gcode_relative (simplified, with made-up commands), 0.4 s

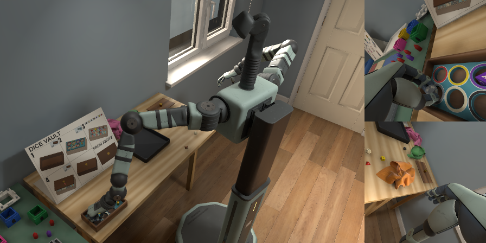R 438 -407 213, 0 2 -100, 73 68 2, 81, tips 13 -10 103, 18 89 104, 3 90 105, -11 90 102. L 219 670 40, 1 1 -100, -50 -86 -1, 11, tips 14 -25 105, 20 -50 106, 5 -48 105, -8 -36 48. Base. Camera -529 970 1194, 55 -57 -62, -67 -74 8

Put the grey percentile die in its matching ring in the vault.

T2 G91 G1 X-0.3 Y0.0 Z1.1 A0.0 B0.0 C0.0 S0.0
